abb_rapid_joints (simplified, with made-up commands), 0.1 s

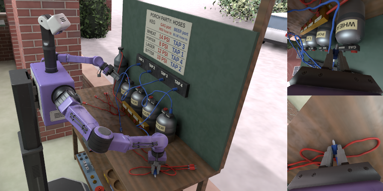R joints 42 80 119 88 60 83 100, 447 -518 25, 1 1 -100, -88 47 -1, 18. L joints 66 79 109 107 101 39 136, 587 278 240, 61 -58 -53, 71 70 5, 18. Torso joints 758. Base. Camera -166 -1292 984, 48 75 -45, 86 -50 8
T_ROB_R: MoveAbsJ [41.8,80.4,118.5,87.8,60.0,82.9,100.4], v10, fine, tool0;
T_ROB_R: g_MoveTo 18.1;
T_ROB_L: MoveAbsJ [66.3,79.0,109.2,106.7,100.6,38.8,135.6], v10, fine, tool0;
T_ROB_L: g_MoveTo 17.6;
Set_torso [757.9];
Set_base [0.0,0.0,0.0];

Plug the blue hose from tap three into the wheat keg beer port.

T_ROB_R: MoveAbsJ [41.8,80.4,118.5,87.6,60.1,82.9,100.3], v10, fine, tool0;
T_ROB_R: g_MoveTo 0.2;
T_ROB_L: MoveAbsJ [62.6,70.2,116.0,97.1,112.6,28.6,130.7], v400, fine, tool0;
T_ROB_L: g_MoveTo 0.1;
